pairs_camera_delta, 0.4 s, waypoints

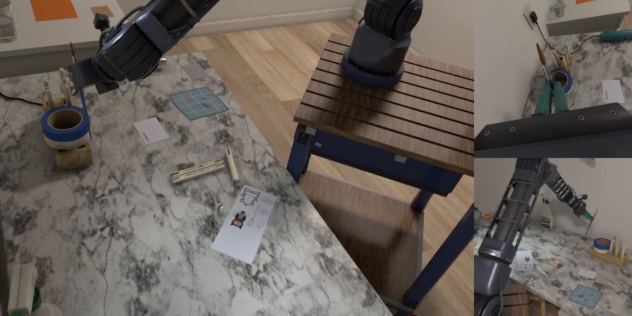R -333 -166 928, -67 9 74, 67 -36 65, 8. Camera 1565, 11 -72 -69

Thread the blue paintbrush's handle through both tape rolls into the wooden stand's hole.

position x=-37 y=-32 z=+25 rotation rx=+15.8 ry=-10.1 rz=+2.3 grip=-8
